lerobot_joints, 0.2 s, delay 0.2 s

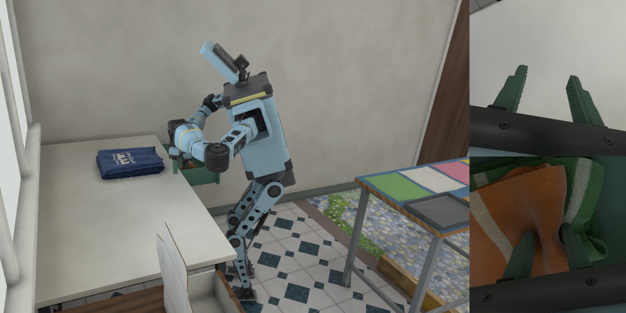R joints 81 50 -106 99 62 -57 35, 398 -287 690, 1 0 -100, -42 91 -1, 34. L joints 87 70 -66 130 85 -97 48, 368 316 981, 1 0 -100, 17 99 1, 49. Torso joints 459. Base. Camera 147 1921 1769, -3 -91 -40, -100 0 6
{"right_j1.pos": 81.5, "right_j2.pos": 50.1, "right_j3.pos": -106.3, "right_j4.pos": 98.6, "right_j5.pos": 61.7, "right_j6.pos": -57.0, "right_j7.pos": 35.4, "right_grip.pos": 31, "left_j1.pos": 87.4, "left_j2.pos": 70.4, "left_j3.pos": -66.2, "left_j4.pos": 129.7, "left_j5.pos": 85.3, "left_j6.pos": -96.6, "left_j7.pos": 47.9, "left_grip.pos": 45, "t1.pos": 459.3, "forward.pos": 0.0, "left.pos": 0.0, "turn_left.pos": 0.0}

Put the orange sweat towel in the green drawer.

{"right_j1.pos": 81.8, "right_j2.pos": 51.6, "right_j3.pos": -105.3, "right_j4.pos": 98.2, "right_j5.pos": 67.0, "right_j6.pos": -55.4, "right_j7.pos": 30.4, "right_grip.pos": 30, "left_j1.pos": 87.4, "left_j2.pos": 70.4, "left_j3.pos": -66.2, "left_j4.pos": 129.7, "left_j5.pos": 85.3, "left_j6.pos": -96.6, "left_j7.pos": 47.9, "left_grip.pos": 45, "t1.pos": 459.2, "forward.pos": 0.0, "left.pos": 0.0, "turn_left.pos": 0.0}
